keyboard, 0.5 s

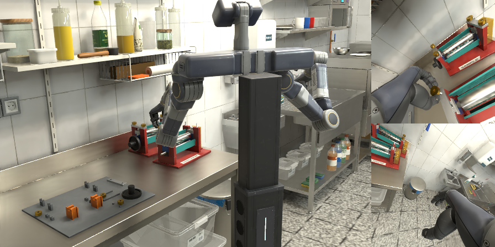R 560 408 1956, 0 100 0, -35 0 94, 70, tips 15 4 124, 24 89 126, 6 89 125, -10 41 65, -22 39 59. L -153 550 2016, 0 100 0, 81 0 -59, 19, tips 15 -30 124, 24 -63 125, 7 -65 125, -10 -43 56, -22 -42 51. Base. Camera 768, -1 26 97, 100 3 0

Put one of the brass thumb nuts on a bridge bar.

L> d1 f6 w1 x15 thumb 0 4 2 index 0 -2 1 middle 0 -1 0
